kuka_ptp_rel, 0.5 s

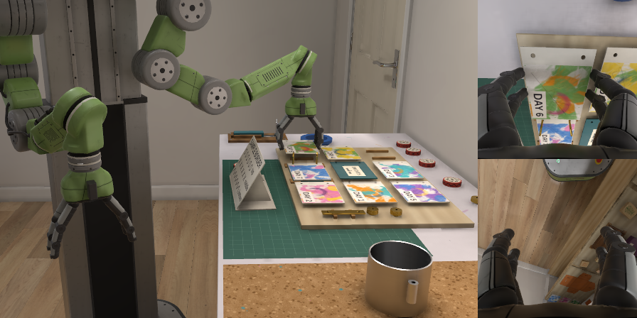R joints -10 -32 66 79 119 150 39, 404 -139 30, 0 0 -100, 0 100 0, 126, tips 18 -74 147, 18 74 147, -18 74 147, -18 -74 147. L joints 90 -29 78 61 125 142 -82, 82 568 46, 0 0 -100, 44 90 1, 96, tips 18 56 147, 18 -56 147, -18 -56 147, -18 55 147. Torso joints 669. Base. Camera 1339 -315 490, -84 45 -31, 47 88 0

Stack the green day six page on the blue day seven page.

R: PTP_REL {A1 -0.05, A2 -0.01, A3 0.03, A4 -0.01, A5 -0.04, A6 0.03, A7 0.02}
L: PTP_REL {A1 -11.43, A2 -7.65, A3 6.29, A4 4.76, A5 -6.21, A6 7.67, A7 5.24}
L: GRIP(80.7)
